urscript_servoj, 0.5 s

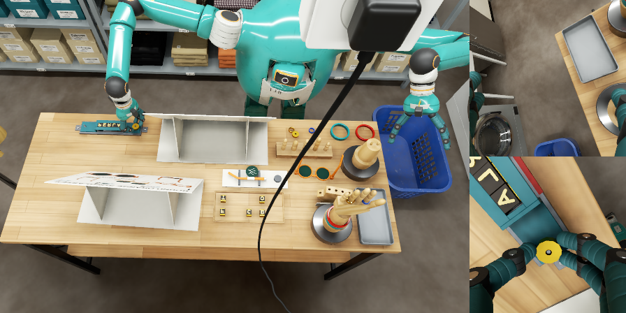R joints 113 127 -126 107 97 -69 -150, 254 -585 912, 0 1 -100, -84 54 0, 21, tips 0 -20 146, 12 17 146, -12 19 147. L joints 68 92 -23 127 -102 95 -68, 453 346 1170, 63 16 -76, -34 -82 -46, 126, tips 0 75 145, 12 -74 147, -12 -74 147. Torso joints 473. Base. Camera 960 -209 2066, -45 1 -89, -1 100 1
servoj([1.9786, 2.2086, -2.1939, 1.8693, 1.6911, -1.2020, -2.6106]) # right
rq_move(213) # right
set_thumb([0.000, -0.020, 0.146]) # right
set_index([0.012, 0.017, 0.146]) # right
set_middle([-0.012, 0.019, 0.147]) # right
servoj([1.1939, 1.6018, -0.3969, 2.2250, -1.7811, 1.6656, -1.1877]) # left
rq_move(0) # left
set_thumb([0.000, 0.075, 0.145]) # left
set_index([0.012, -0.074, 0.147]) # left
set_middle([-0.012, -0.074, 0.147]) # left
set_torso([0.473])
set_base([0.000, 0.000, 0.0000])

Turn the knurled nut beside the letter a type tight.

servoj([1.9637, 2.2088, -2.1825, 1.8772, 1.6888, -1.1992, -1.4921]) # right
rq_move(248) # right
set_thumb([0.000, -0.011, 0.142]) # right
set_index([0.012, 0.012, 0.145]) # right
set_middle([-0.012, 0.011, 0.144]) # right
servoj([1.1955, 1.6035, -0.3951, 2.2258, -1.7796, 1.6662, -1.1874]) # left
set_base([0.000, 0.000, -0.0001])
